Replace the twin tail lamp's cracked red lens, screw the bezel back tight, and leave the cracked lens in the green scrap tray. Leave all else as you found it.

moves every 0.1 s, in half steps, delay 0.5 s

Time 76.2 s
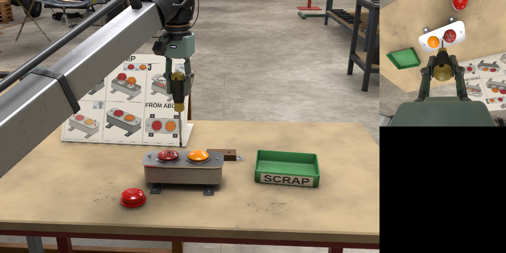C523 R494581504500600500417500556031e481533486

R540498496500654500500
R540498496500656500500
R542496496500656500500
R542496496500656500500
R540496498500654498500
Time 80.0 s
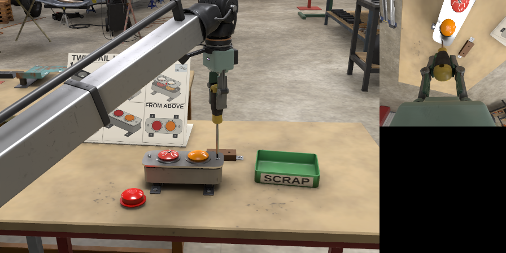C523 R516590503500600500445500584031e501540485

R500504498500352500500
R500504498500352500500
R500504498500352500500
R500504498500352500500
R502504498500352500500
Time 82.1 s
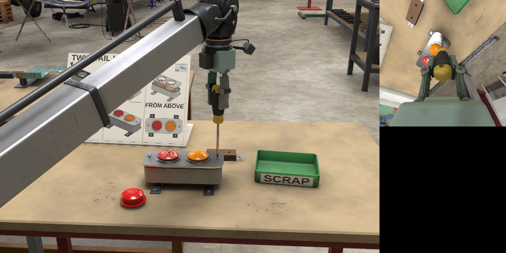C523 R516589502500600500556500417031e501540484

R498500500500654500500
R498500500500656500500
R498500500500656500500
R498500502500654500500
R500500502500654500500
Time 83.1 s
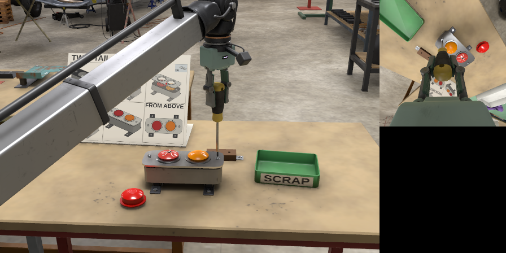C523 R516588503500600500410500456031e500539485

R502500500502656500500
R502500500502656500500
R502500500502656500500
R502500500500656500500
R502500500500656500500
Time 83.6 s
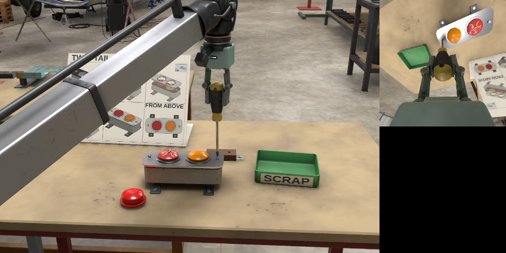C523 R516588503500600500420500559031e500539486

R502500498500656500500
R502498498500654500500
R502500498500646500500
R500506500500606500500
R500514500500552500500
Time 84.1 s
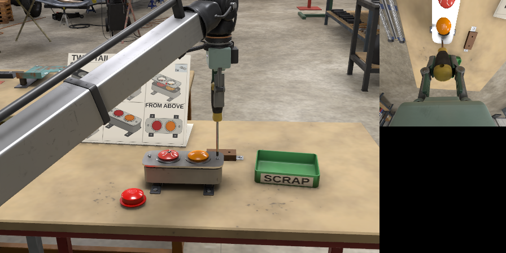C523 R517588503500600500516500599031e501539485

R500514500500476500500
R500510500500412500500
R500506500500370500500
R498506502500350500500
R498506502500344500500
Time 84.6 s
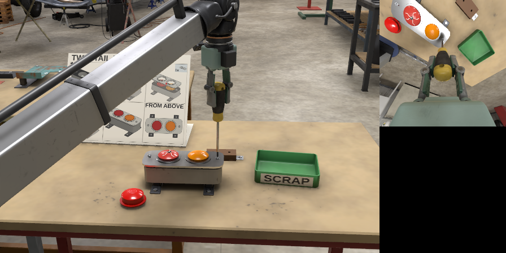C523 R517589503500600500586500552031e501540485

R498506502500342500500
R498506502500342500500
R498506500500342500500
R498506500500342500500
R498506500500342500500
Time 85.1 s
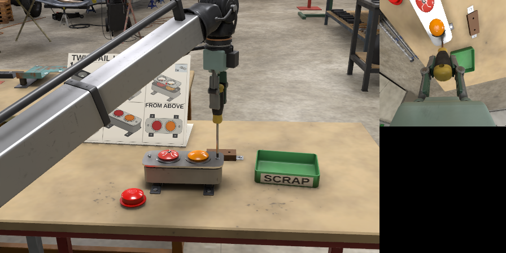C523 R517589503500600500524500597031e501540485

R498506500498342500500
R500506500498342500500
R500506500500342500500
R500506498500342500500
R500506498500342500500
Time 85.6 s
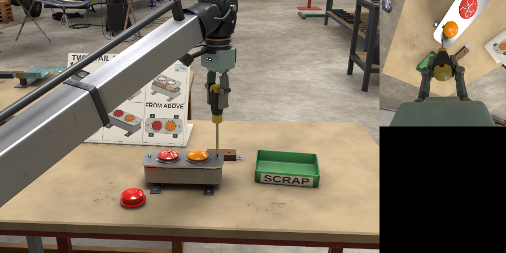C523 R516589503500600500425500566031e500540485

R500506498500342500500
R502506500500342500500
R502506500500342500500
R502506500500342500500
R502506500500342500500
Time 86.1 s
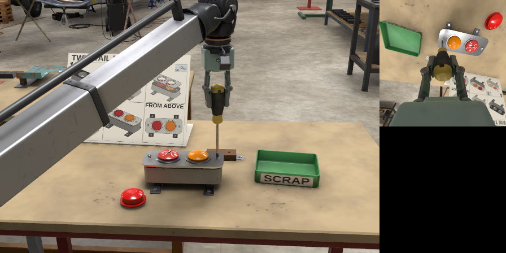C523 R516589503500600500407500464031e500540485

R502506500500342500500
R502506500500350500500
R502506500500390500500
hold
hold
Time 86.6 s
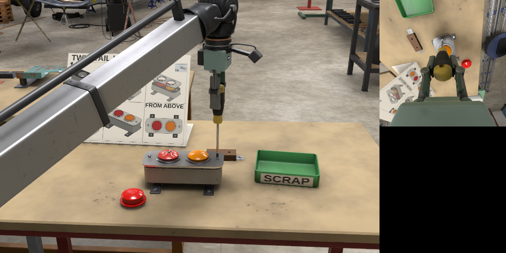C523 R516589502500600500489500401031e501540485

R500506502500492500500
hold
hold
hold
R500498500
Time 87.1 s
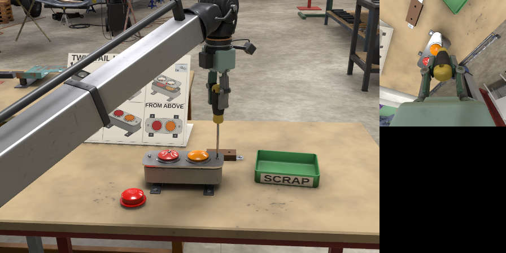C523 R517589502500600500554500416031e501540484

R500490500500506500500
R500488500500548500500
R498490500500594500500
R498496500500632500500
R498500500500648500500
R498500500500654500500
R498498500500656500500
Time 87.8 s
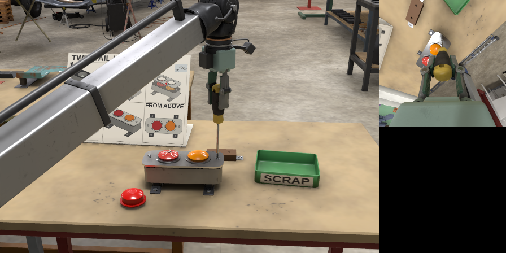C523 R517589503500600500554500416031e501539484

R498498502500656500500
R498498502500656500500
R500500502500656500500
R500500502500656500500
R500500502500656500500
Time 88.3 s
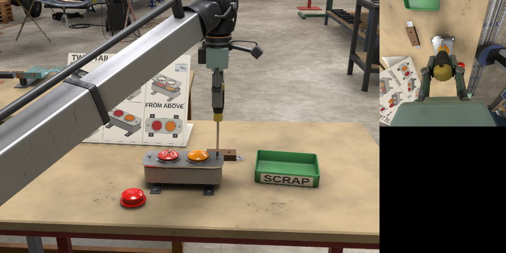C523 R516588502500600500466500406031e500539484

R500500502500654500500
R500500502500654500500
R502500502500656500500
R502500502500656500500
R502500500500656500500
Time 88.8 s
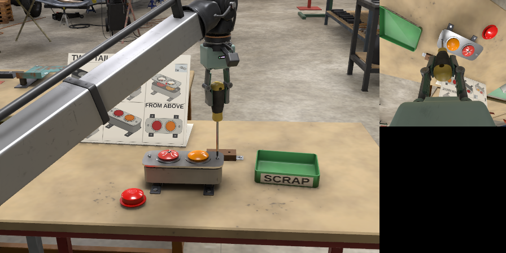C523 R516588503500600500401500487031e500539485

R502500500502656500500
R502500500502656500500
R502498500502656500500
R502498498500656500500
R502498498500656500500
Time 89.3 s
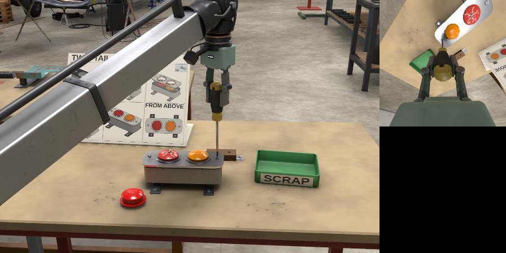C523 R516588503500600500443500582031e501539486

R502500498500648500500
R500508500500606500500
R500516500500552500500
R500516500500474500500
R498508500500412500500
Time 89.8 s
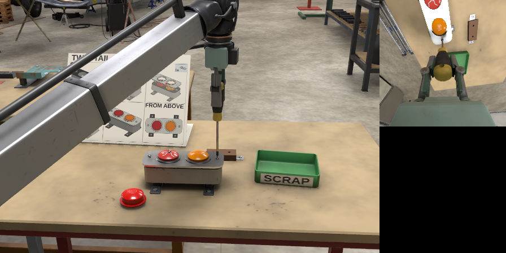C523 R517588503500600500546500589031e501539485

R500506502500368500500
R498506502500350500500
R498506502500344500500
R498506502500342500500
R498506502500342500500
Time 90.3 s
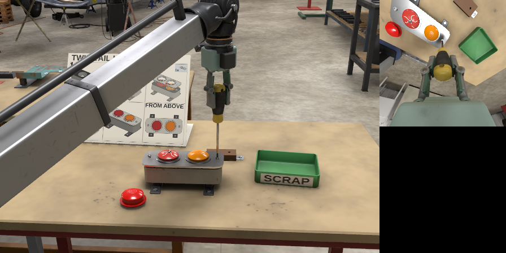C523 R517589503500600500581500559031e501540485

R498506500500342500500
R498506500500342500500
R498506500500342500500
R500506500500342500500
R500506500500342500500
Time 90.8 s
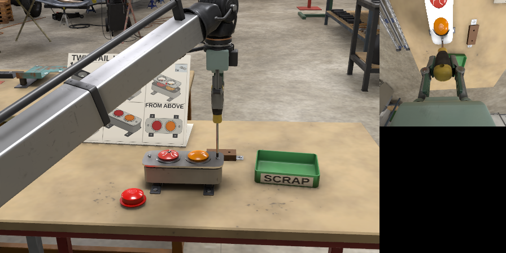C523 R516589503500600500491500600031e501540485

R500506498500342500500
R500506498500342500500
R500506498500342500500
R500506500500342500500
R500506500500342500500
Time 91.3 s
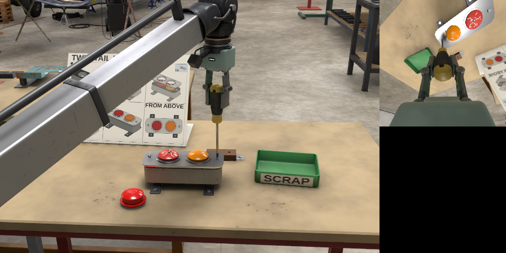C523 R516589503500600500408500538031e500540485

R502506500500342500500
R502506500500342500500
R502506500500342500500
R502506500500342500500
R502506500500350500500
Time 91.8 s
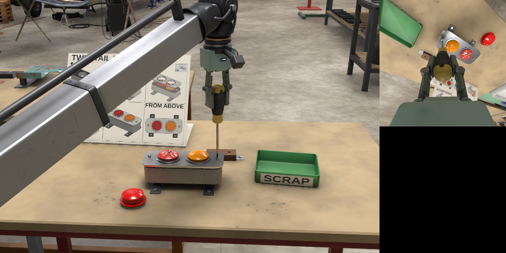C523 R516589503500600500423500436031e500540485

R502506500500390500500
hold
hold
hold
hold
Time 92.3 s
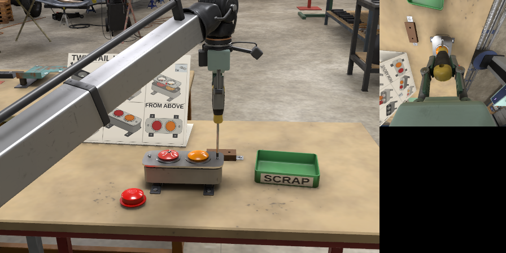C523 R516589502500600500521500402031e501540484

hold
R500498502
R500490502500506500500
R500488502500546500500
R498490500500594500500
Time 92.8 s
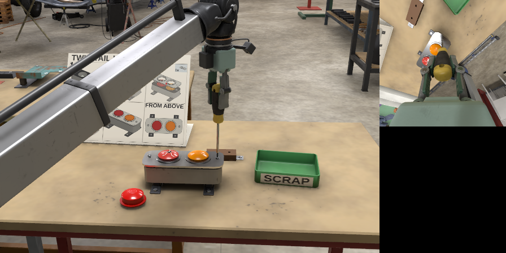C523 R517589502500600500555500416031e501540484

R498496498500632500500
R498500500500648500500
R498500500500654500500
R498498500500656500500
R498498502500656500500
R498498502500656500500
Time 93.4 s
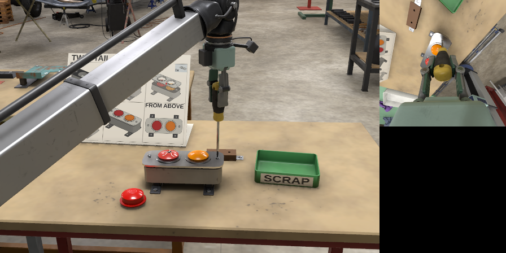C523 R516588503500600500528500404031e501539484

R498500502500654500500
R500500502500656500500
R500500502500656500500
R500500502500656500500
R500500502500656500500
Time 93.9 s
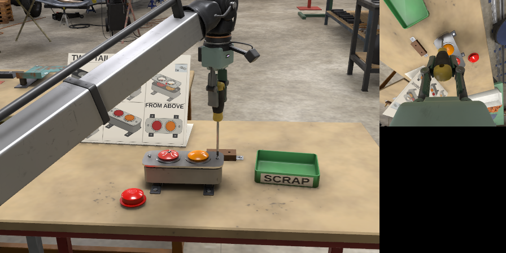C523 R516588503500600500429500430031e500538485

R502500500500656500500
R502500500502656500500
R502500500502656500500
R502500500502654500500
R502498500500654500500
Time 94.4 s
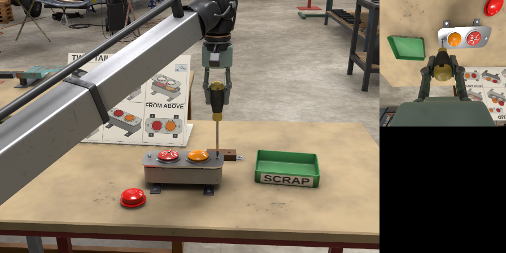C523 R516588503500600500405500530031e500538485

R502498500500656500500
R502498500500656500500
R502500500500656500500
R502502498500648500500
R500508498500608500500
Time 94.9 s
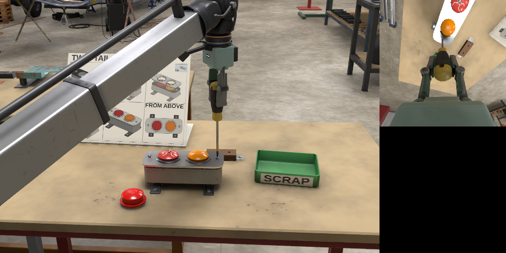C523 R516588503500600500483500598031e501539485

R500514500502552500500
R500514500502474500500
R500508502500410500500
R500506502500368500500
R498506502498350500500
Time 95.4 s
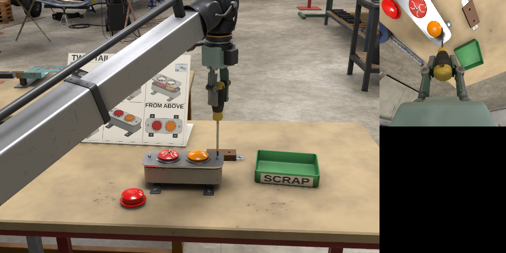C523 R517588503500600500578500562031e501539485

R498506502500344500500
R498506500500344500500
R498506500500342500500
R498506500500342500500
R498506500500342500500
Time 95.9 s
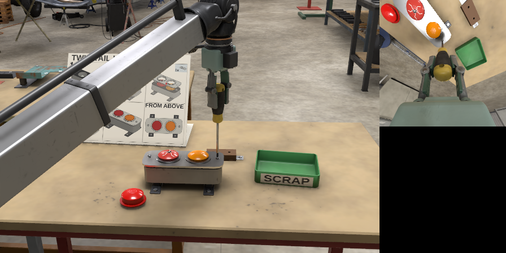C523 R517589503500600500553500585031e501540485

R498506500500342500500
R498506500500342500500
R500506500500342500500
R500506500500342500500
R500506500500342500500
